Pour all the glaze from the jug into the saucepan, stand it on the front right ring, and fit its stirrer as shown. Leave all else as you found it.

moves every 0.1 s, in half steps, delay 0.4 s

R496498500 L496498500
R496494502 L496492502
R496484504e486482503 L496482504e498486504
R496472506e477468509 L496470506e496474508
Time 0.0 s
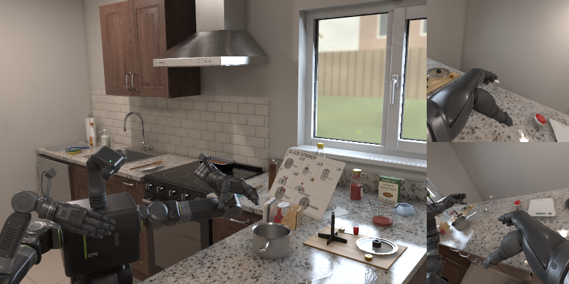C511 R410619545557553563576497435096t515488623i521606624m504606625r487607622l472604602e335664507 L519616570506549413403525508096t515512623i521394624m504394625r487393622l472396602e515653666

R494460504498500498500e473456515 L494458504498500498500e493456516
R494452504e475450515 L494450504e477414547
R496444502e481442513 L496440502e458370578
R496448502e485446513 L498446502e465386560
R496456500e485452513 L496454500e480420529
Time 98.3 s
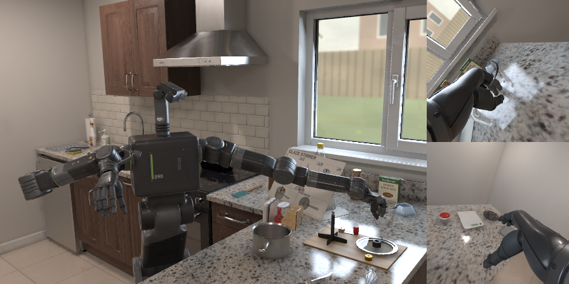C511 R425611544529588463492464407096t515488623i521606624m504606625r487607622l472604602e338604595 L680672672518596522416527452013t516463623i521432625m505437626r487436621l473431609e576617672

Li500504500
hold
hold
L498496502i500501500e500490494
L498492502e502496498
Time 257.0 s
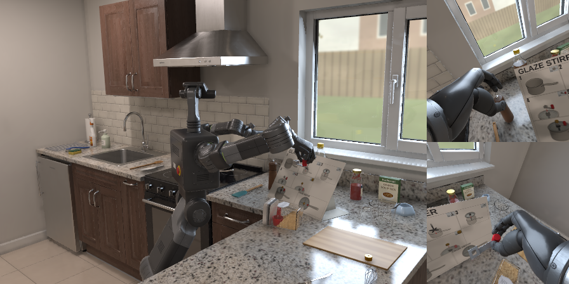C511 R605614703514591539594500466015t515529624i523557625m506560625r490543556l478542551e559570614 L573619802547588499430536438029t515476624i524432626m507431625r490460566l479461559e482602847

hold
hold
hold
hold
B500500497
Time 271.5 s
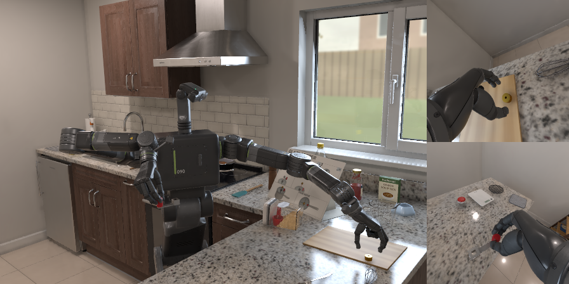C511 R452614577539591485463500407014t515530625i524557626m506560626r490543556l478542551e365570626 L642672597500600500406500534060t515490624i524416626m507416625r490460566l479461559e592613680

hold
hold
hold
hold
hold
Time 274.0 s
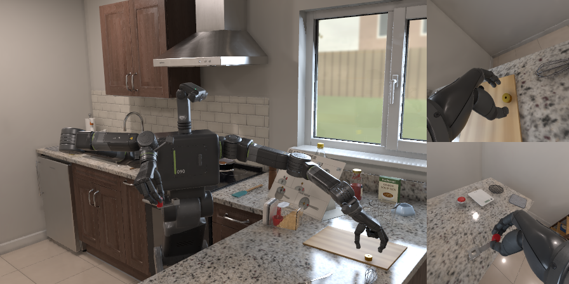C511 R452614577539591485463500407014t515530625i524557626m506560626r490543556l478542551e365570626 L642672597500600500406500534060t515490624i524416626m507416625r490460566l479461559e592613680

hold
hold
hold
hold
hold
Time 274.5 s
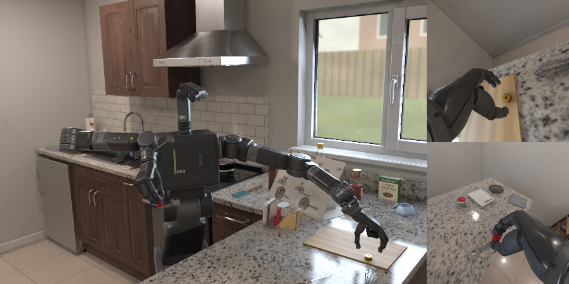C511 R452614577539591485463500407014t515530625i524557626m506560626r490543556l478542551e365570626 L642672597500600500406500534060t515490624i524416626m507416625r490460566l479461559e592613680

hold
hold
hold
hold
hold
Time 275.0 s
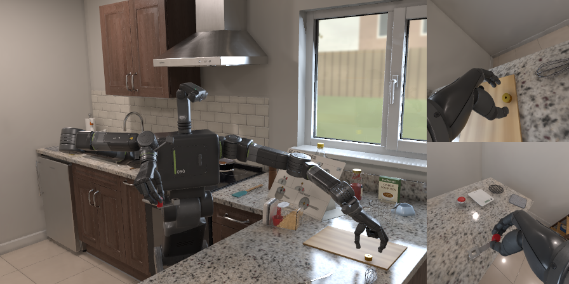C511 R452614577539591485463500407014t515530625i524557626m506560626r490543556l478542551e365570626 L642672597500600500406500534060t515490624i524416626m507416625r490460566l479461559e592613680

hold
hold
hold
hold
hold
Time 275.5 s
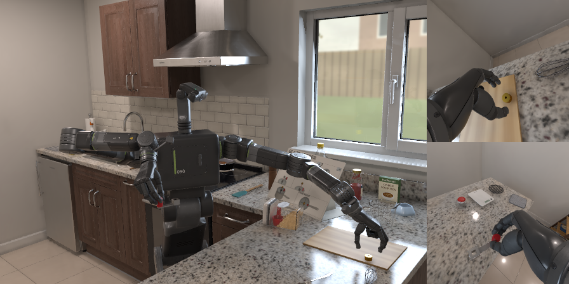C511 R452614577539591485463500407014t515530625i524557626m506560626r490543556l478542551e365570626 L642672597500600500406500534060t515490624i524416626m507416625r490460566l479461559e592613680

hold
hold
hold
hold
hold
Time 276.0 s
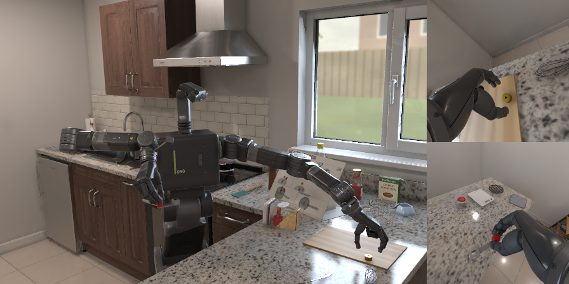C511 R452614577539591485463500407014t515530625i524557626m506560626r490543556l478542551e365570626 L642672597500600500406500534060t515490624i524416626m507416625r490460566l479461559e592613680

L498514502t500497500i500501500m500502500
L496532500t500494500i500504500m500505500
L496542500t500494500
L498536502t500495500i500505500m500505500
L500520502t500496500i500505500m500505500
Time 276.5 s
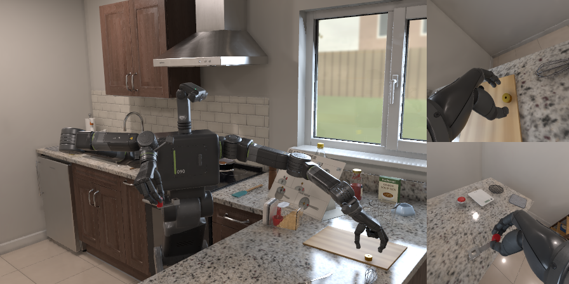C511 R452614577539591485463500407014t515530625i524557626m506560626r490543556l478542551e365570626 L642672597500600500406500534059t515490624i524416626m507416625r490460566l479461559e592613680

Lt500496500i500505500m500505500
L498496502i500506500m500505500
Lt500496500i500506500m500505500
Lt500496500i500506500m500505500
Lt500496500i500506500m500505500
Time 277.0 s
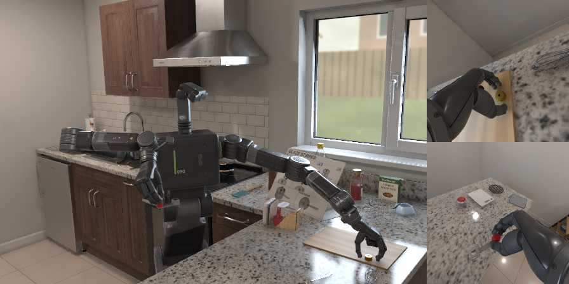C511 R452614577539591485463500407014t515530625i524557626m506560626r490543556l478542551e365570626 L642681596500600500406500534045t515483624i524423626m507423625r490460566l479461559e591617678

Lt500496500i500506500m500505500
Lt500496500i500506500m500505500
Lt500496500i500506500m500505500
Lt500496500i500506500m500505500
Rt500513496i499496499 Lt500495500i500506500m500505500
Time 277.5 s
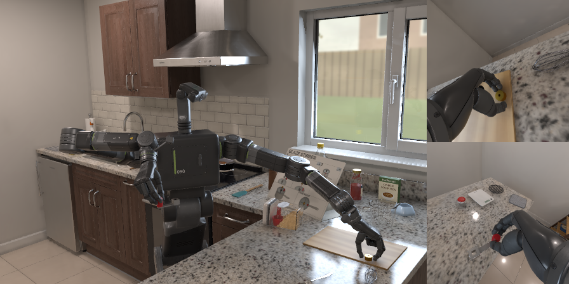C511 R452614577539591485463500407014t515530625i524557626m506560626r490543556l478542551e365570626 L642681597500600500406500534031t515477624i524432626m507431625r490460566l479461559e591617678

Lt500499500i500502500m500501500
Lt500495499i499503499m500502499
Lt501490497i499505498m499504498r500500497l500500498
Lt501487496i499506497m499505497
Lt501488497r500500497l501500497
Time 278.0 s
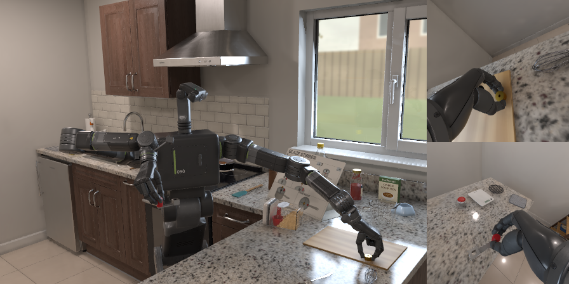C511 R452614577539591485463500407014t515530624i524557626m506561626r490543556l478542551e365570626 L642681596500600500406500534020t515474625i524439626m507438626r490460566l479461559e591617678

Lt501487497i499508498m500506498r500500497
Lt501488497r500500497l501500498
Lr500500497l500500498
hold
Lr500499497l500500498
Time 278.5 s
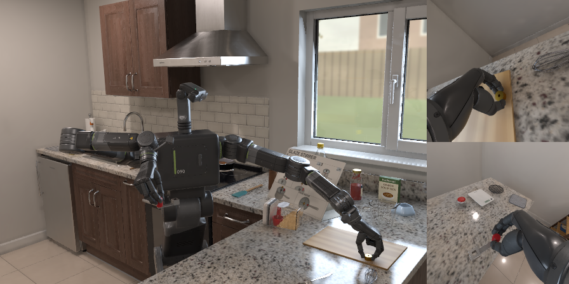C511 R452614577539591485463500407014t515530624i524557626m506561626r490543556l478542551e365570626 L642681596500600500406500534019t515472624i524440625m506438625r490460563l479460557e591617678

hold
Lr500499498l500499498
hold
Lr499499498
L498484502
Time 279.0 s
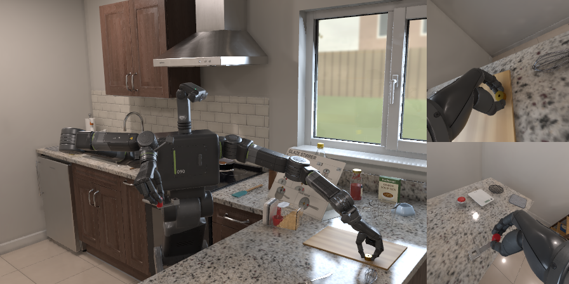C511 R452614577539591485463500407014t515530624i524557626m506561626r490543556l478542551e365570626 L642681596500600500406500534018t515472624i524440626m506438625r490460559l479460554e591617678

L498470502r500499499l500499499
L496450502
L490438503
L466430506496502502500t502488497r499498499
L435428509492506504500e528470548
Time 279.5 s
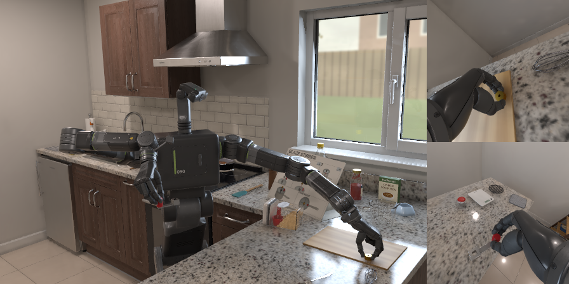C511 R452614577539591485463500407014t515530624i524557626m506561626r490543556l478542551e365570626 L642679596500600500406500534018t515472624i524440626m506438625r490459557l478459552e591617678

L413430511490508505500
L405434513490508507500
Rt502512497i499495498 L399438513490508507500
L399440511490508507500
L397440511488510507500
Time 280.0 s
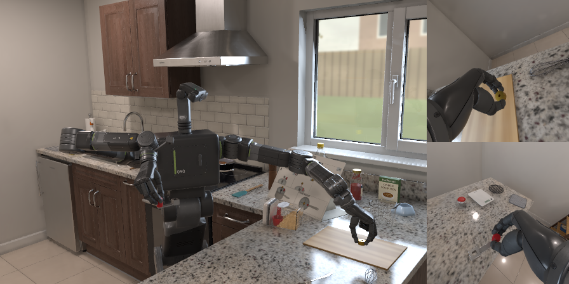C511 R452614577539591485463500407014t515530624i524557626m506561626r490543556l478542551e365570626 L633664597499600496407500536018t515472624i524440626m506438625r490457556l478458551e595611685

L399442511488510507500
L399440513490508507500e505480512
L399440513490508507500
L399440513489508509500
L399442511490510507500
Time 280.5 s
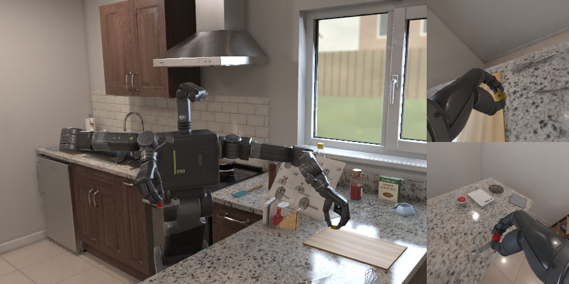C511 R452614577539591485463500407014t515530624i524557626m506561626r490543556l478542551e365570626 L608648600493599486410500543018t515472624i524440626m506438625r489457556l478458551e599607695

L397442511490510507500
L397440511488510507500
L401440511488508507500
L399440513490508507500e490482465
L405444511490508507500e488480463
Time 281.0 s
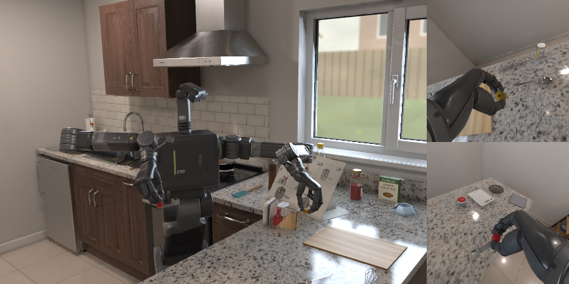C511 R452614577539591485463500407014t515530624i524557626m506561626r490543556l478542551e365570626 L583634602486596477413499550018t515472624i524440626m506438625r489457556l478458551e600603697

L409448511490508505500i498508497e488480463
L427456510492508506500
L446466507494506504500
L470482504
L488492503
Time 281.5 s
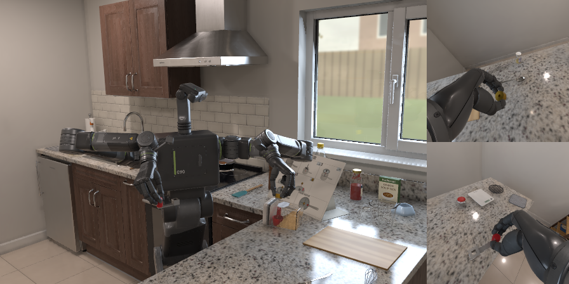C511 R452614577539591485463500407014t515530624i524557626m506561626r490543556l478542551e365571626 L558619604479592468417500555018t515472624i524440626m506438625r489457556l478458551e598600690

hold
hold
hold
hold
L500498504
